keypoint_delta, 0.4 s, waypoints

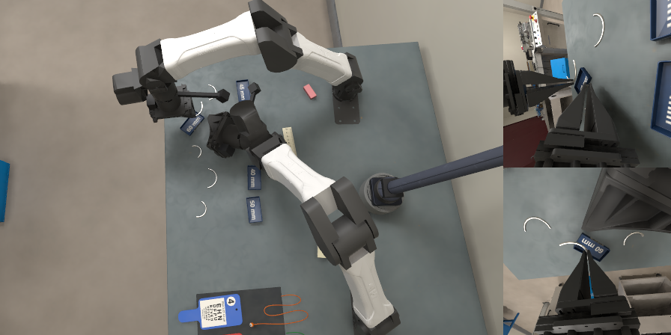R -154 864 382, -1 100 -1, 15 -1 -99, 4. L -105 877 378, -77 55 32, 50 84 -22, 5. Camera 1706, 0 96 26, 100 0 0

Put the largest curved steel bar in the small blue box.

R495502482498499494505499505 L500500500502504499498496501
